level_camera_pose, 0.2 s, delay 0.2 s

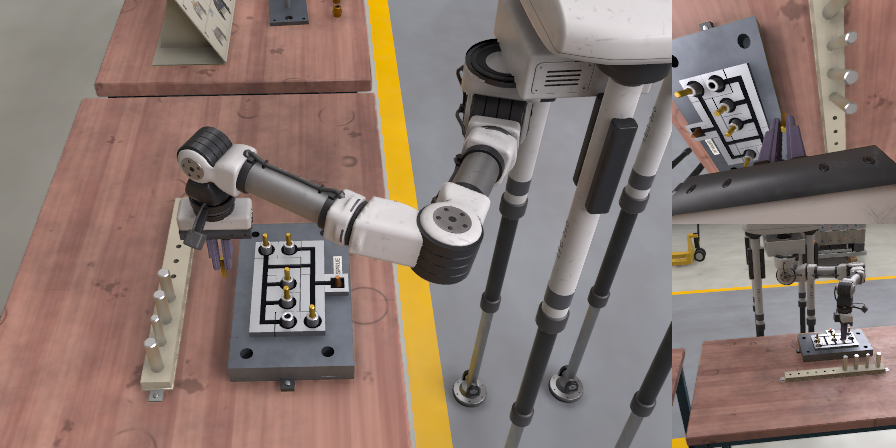R -194 914 852, -1 100 0, -100 -1 -2, 8. Base. Camera 1895, -1 70 72, 100 1 0
R451728463499600500400499498008 B500500500

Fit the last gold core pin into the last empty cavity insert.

R475730449500600500400500498000
